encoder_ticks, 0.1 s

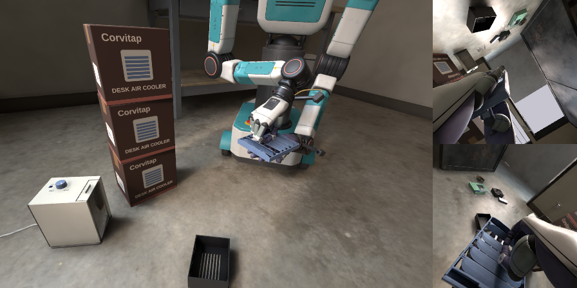R joints 15 10 -57 114 -43 -100 90, 362 -19 285, 1 0 -100, 77 -64 0, 0, tips 17 41 102, 20 52 102, 7 34 79, -8 30 71, -17 31 63. L joints 0 -1 -13 69 153 -72 22, 366 19 335, 47 -21 86, -62 61 49, 26, tips 56 -104 74, 27 -141 91, 5 -150 96, -17 -144 89, -40 -121 80. Torso joints 8. Camera 919 -44 575, -85 -19 -49, -24 97 5
2220,2165,1396,3346,1558,906,3076,0,17,41,102,20,52,102,7,34,79,-8,30,71,-17,31,63,2046,2031,1900,2830,3787,1225,2294,26,56,-104,74,27,-141,91,5,-150,96,-17,-144,89,-40,-121,80,8

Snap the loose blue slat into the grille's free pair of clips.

2219,2166,1399,3332,1560,917,3084,0,18,44,102,20,49,100,7,33,75,-8,29,68,-16,31,62,2045,2031,1899,2835,3788,1227,2297,26,56,-104,74,27,-141,92,5,-149,97,-17,-141,94,-40,-121,80,8
